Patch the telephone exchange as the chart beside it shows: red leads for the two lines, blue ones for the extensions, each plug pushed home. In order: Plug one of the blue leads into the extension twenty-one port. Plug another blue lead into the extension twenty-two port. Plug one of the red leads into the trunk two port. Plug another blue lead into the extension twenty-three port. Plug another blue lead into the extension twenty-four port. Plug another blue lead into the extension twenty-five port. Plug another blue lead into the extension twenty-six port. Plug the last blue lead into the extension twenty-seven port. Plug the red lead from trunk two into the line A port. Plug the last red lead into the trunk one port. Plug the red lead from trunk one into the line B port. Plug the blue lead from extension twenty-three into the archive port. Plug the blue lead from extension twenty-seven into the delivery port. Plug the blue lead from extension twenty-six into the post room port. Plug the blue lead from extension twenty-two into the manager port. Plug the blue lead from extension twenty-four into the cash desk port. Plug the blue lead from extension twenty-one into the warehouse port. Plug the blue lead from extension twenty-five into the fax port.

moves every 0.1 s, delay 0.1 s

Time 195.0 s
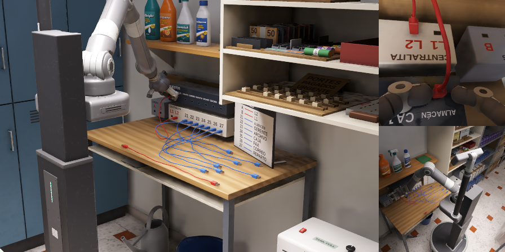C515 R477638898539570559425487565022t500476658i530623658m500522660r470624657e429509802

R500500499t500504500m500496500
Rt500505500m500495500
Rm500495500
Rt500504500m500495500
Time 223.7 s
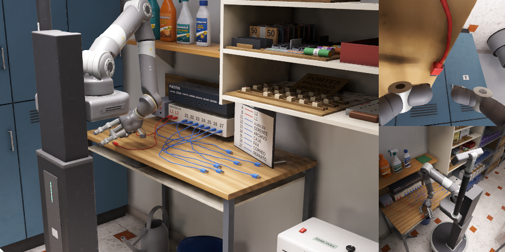C515 R417668817439570536438486423022t500476658i530624657m500521660r470625657e447523806

R499501500
R499504501500503500500
R498509501500507500500
R497513500500508500500
R498515500500507500500
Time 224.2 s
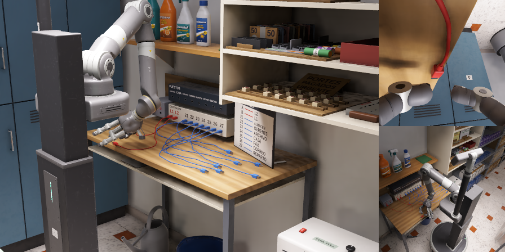C515 R417671817441570540433486427022t500476658i530624657m500521660r470625657e450527807

R499514500500504500500
R499512500
R500507500
hold
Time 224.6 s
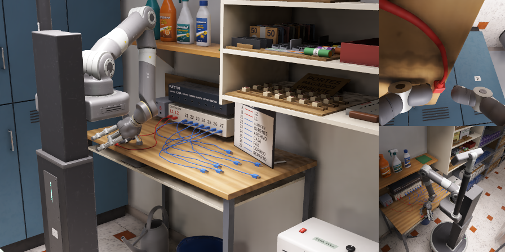C515 R416677818443570543430486430022t500476658i530624657m500521660r470625657e452532809

hold
Rt500504501m500495500
hold
Rt500504500m500495499
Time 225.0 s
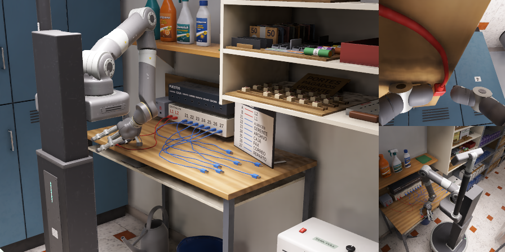C515 R416677818443570543430486430018t500478658i530624657m500519660r470625657e452532809

Rt500504500m500494500
Rm500495500
Rt500503500m500495500
Rt500504500m500495500
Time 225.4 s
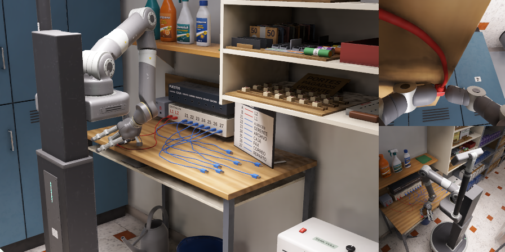C515 R416677818443570543430486430008t500482658i530624657m500513660r470625657e452532809

Rt500501499m500496498r500499501
Rt500505496i500495505m500489493r500494505
Rt500509493i500493506m500483488r500493506
Rt500508495i500493506m500486491r500492506
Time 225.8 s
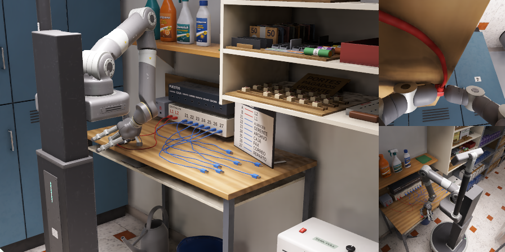C515 R416677818443570543430486430008t500482658i530621660m500513661r470620660e452532809

Rt500505497i500492506m500491495r500492506
Ri500492506r500492506
Ri500492506r500492505
Ri500492505r500492505
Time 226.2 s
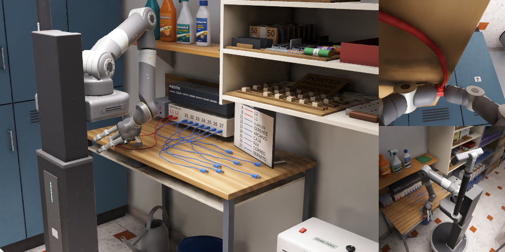C515 R416677818443570543430486430008t500482658i530612667m500513661r470611667e452532809

R500499501500501500500i500492505r500492505
R501490503500502500500i500493504r500492505
R502480506500503500500i500492504r500492505
R506477516500509500500r500492504
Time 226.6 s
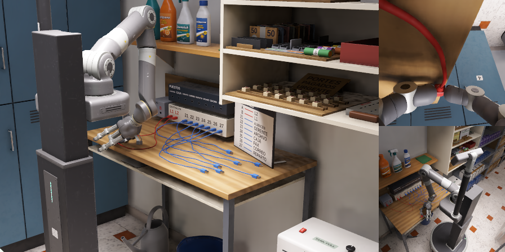C515 R417674819444570544428486432008t500482658i530604672m500513661r470603673e451530808

R509479527501514500500i500494503
R510482531502516501500i500494502m500490494
R511484531504517502500t500507496m500489493r500498501e500489492
R510481530506517503500t500508496m500487492
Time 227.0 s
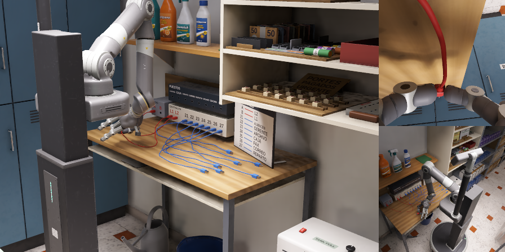C515 R421665831454569556416486448008t500482658i530596676m500512660r470596676e450520803

R510476529507516503500t500509495m500485491
R510472528509516503500t500510494m500483490r500499500
R509470527510516503500t500511493m500482488
R509469527510516502500
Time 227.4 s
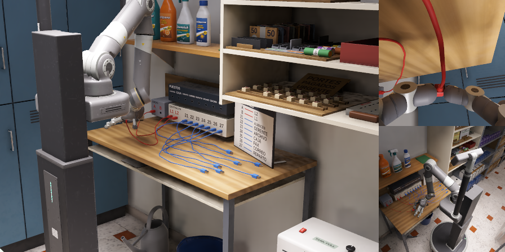C515 R425654844467560573406486469007t500482658i530594676m500512660r470595676e451515799

R508468528509515501500
R508470529508516501500
R510473531507517500500
R510480533505517499500
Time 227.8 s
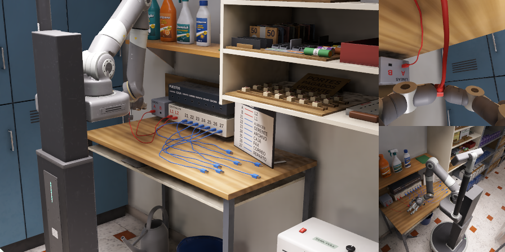C515 R430640857486550586401487491007t500482658i530594676m500512660r470594676e449508794

R510487535503518499500
R511493536499518499500
R511499536496518500500
R510505535494517501500
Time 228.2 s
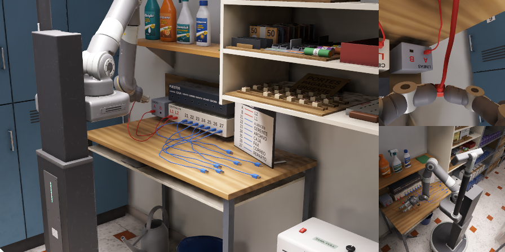C515 R435635872509549587402488517007t500482658i530594676m500512660r470595676e440505795

R509510534492516502500
R510513534490516503500
R510515533490516503500
R510517534491516504500
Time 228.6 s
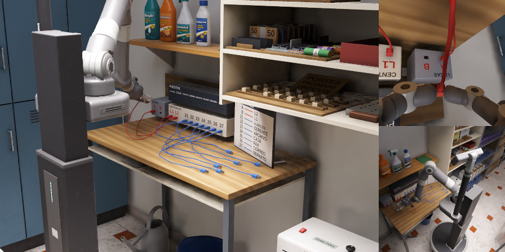C515 R441641889530560574412488545007t500482658i530594676m500512660r470595676e427508801

R511520536491515504500
R514526536493513504500
R517531534495511503500e485536526
R519533527497508502500
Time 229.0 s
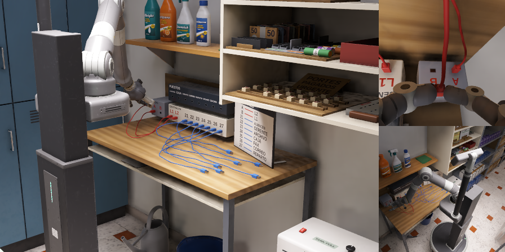C515 R446650902539569561422489562007t500482658i530594676m500512660r470595676e419515809

R518531521499504501500
R515525514
R510518508
R506509503
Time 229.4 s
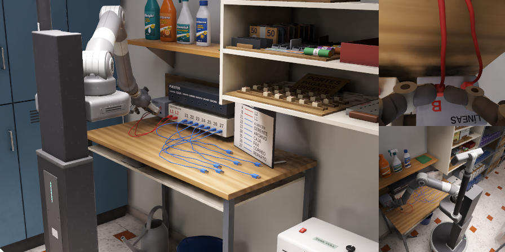C515 R453663911541570558426489566007t500482658i530594676m500512660r470595676e418532818

Rt500510494i500500501m500485491
Rt500507496i500499501m500490495r500499501
R500500500t500505496m500492496
hold
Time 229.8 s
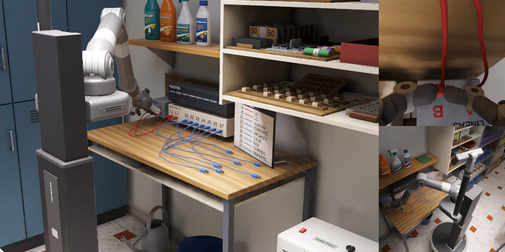C515 R454664911541570558426489566007t500482658i530594676m500512660r470594676e419532818

hold
R502500501500500499500i500501500
R504501503500499498500
R505501504500499498500
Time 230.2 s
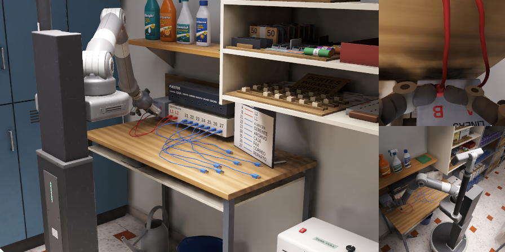C515 R454664912542570558426490566008t500481658i530594676m500512660r470594677e419533818

R505501503
R504500502
R504500502
R504500503
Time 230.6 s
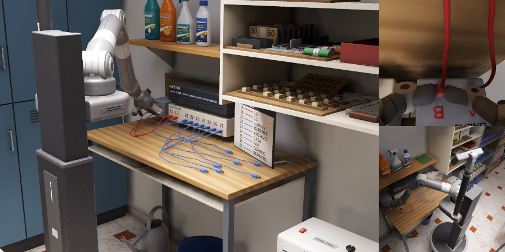C515 R456664913542569558425491565008t500481658i530595676m500512660r470594677e419534819

R505500504t500507497m500490495r500501499
Rt500508496m500488493
Rt500509495m500487492
Rt500510495m500485491
